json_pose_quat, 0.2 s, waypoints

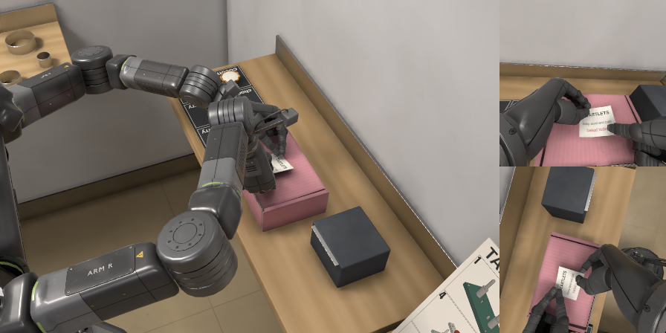R 609 -12 91, 45 52 -72, -11 -77 -63, 0, tips 16 39 123, 16 56 124, 6 45 63, -10 42 56, -22 41 52. L 655 46 88, 16 -65 -74, -97 -23 0, 0, tips 15 -41 124, 24 -50 125, 6 -49 124, -10 -41 61, -21 -40 55. Base. Camera 252 -737 985, 27 62 -74, 92 -39 1
{"right": {"position": [0.609, -0.012, 0.091], "rotation": [0.313, -0.919, 0.126, -0.202], "gripper": 0.000, "thumb": [0.016, 0.039, 0.123], "index": [0.016, 0.056, 0.124], "middle": [0.006, 0.045, 0.063], "ring": [-0.010, 0.042, 0.056], "little": [-0.022, 0.041, 0.052]}, "left": {"position": [0.655, 0.046, 0.088], "rotation": [0.222, 0.733, -0.578, 0.283], "gripper": 0.000, "thumb": [0.015, -0.041, 0.124], "index": [0.024, -0.050, 0.125], "middle": [0.006, -0.049, 0.124], "ring": [-0.010, -0.041, 0.061], "little": [-0.021, -0.040, 0.055]}, "base": [0.000, 0.000, 0.000]}

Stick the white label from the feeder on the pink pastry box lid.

{"right": {"position": [0.605, -0.029, 0.094], "rotation": [0.313, -0.919, 0.127, -0.203], "thumb": [0.015, 0.039, 0.124], "index": [0.015, 0.063, 0.125], "middle": [0.006, 0.043, 0.075], "ring": [-0.010, 0.040, 0.066], "little": [-0.021, 0.039, 0.059]}, "left": {"position": [0.655, 0.047, 0.084], "rotation": [0.221, 0.735, -0.578, 0.279], "thumb": [0.015, -0.045, 0.124], "index": [0.023, -0.048, 0.125], "middle": [0.006, -0.048, 0.124]}}
